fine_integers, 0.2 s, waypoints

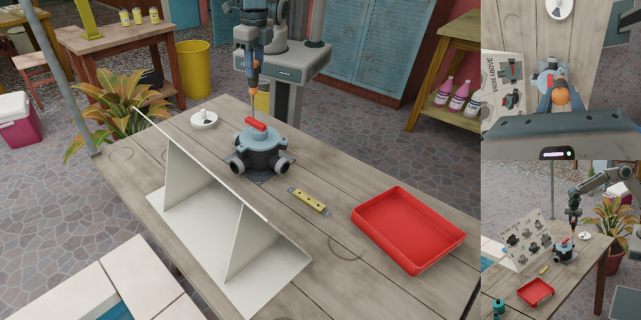R 560 222 263, 0 0 -100, -100 8 0, 30. Camera 1201 613 581, -63 -44 -65, -55 83 -3
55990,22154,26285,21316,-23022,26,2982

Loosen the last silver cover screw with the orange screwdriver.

56005,22109,25859,29768,-10016,-20,2022
